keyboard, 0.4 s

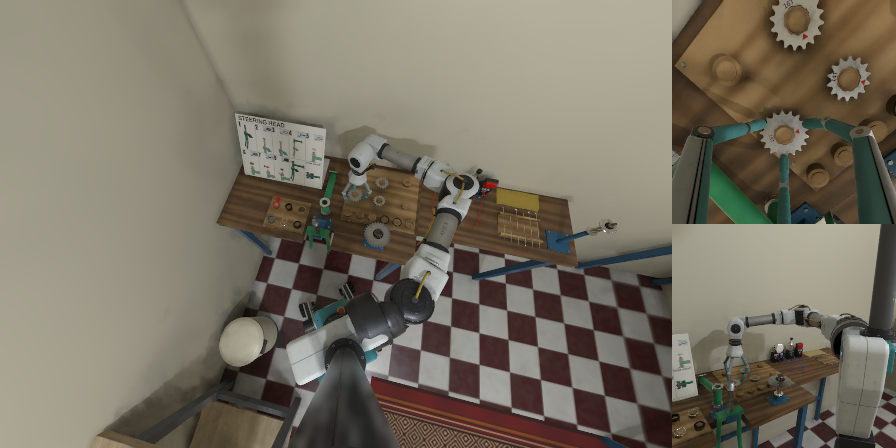R 91 988 538, 0 100 0, 4 0 -100, 64, tips 0 -38 199, 33 19 199, -33 20 200. Base. Camera 1783, 0 93 36, 100 0 0

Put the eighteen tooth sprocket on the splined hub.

> r6 x20 thumb 0 5 -1 index -6 -3 -1 middle 5 -4 -1
